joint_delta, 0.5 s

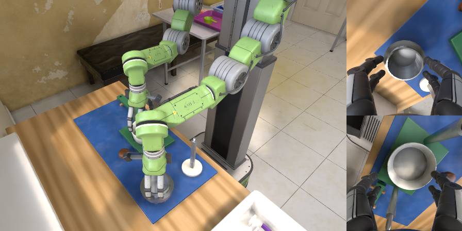R joints -22 -5 35 77 131 134 119, 455 -44 97, 0 0 -100, 83 55 0, 114, tips 18 -64 147, 18 66 147, -18 65 147, -18 -66 147. L joints 3 13 38 43 38 -115 84, 579 221 89, 0 0 -100, -67 -74 0, 87, tips 18 50 147, 18 -53 147, -18 -53 147, -18 53 147. Torso joints 791. Base. Camera 813 587 770, -47 -57 -68, -77 64 0

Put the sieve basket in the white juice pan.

R658415533583458560526469t500512500i500479500m500478500r500521500 L499505480496484530485475t500494500i500517499m500517499r500483499 B500500500
